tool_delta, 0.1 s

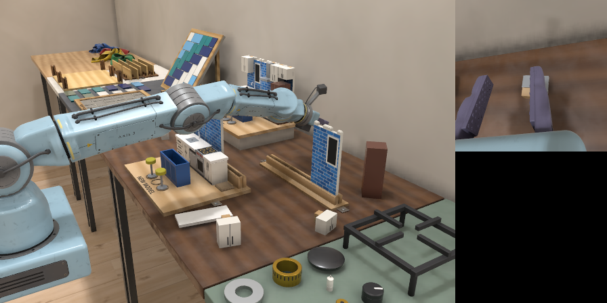R 290 435 1280, 76 44 48, 53 1 -85, 44. Base. Camera 568, -1 38 92, 100 2 0

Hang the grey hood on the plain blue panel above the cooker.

R485500507 B500500500
